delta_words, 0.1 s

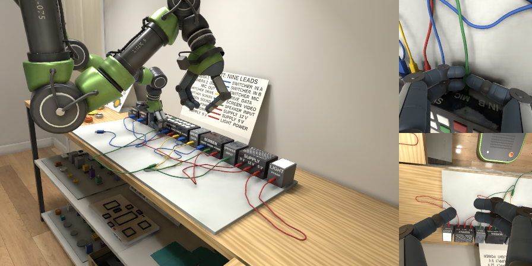R 16 170 658, -1 100 0, -82 -1 58, 25, tips 0 -22 130, 12 20 131, -12 21 131. L -151 417 1203, 26 94 -22, -60 34 73, 1, tips 0 10 127, 12 -9 130, -12 -8 131. Base. Camera 447, 2 33 95, 100 -7 0

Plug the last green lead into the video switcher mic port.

R right 0 close 1t500500500i500500500m500500500 L right 8 up 1 away 8 tipaway 0 close 1t500487491i500513492m500513491 B500500500
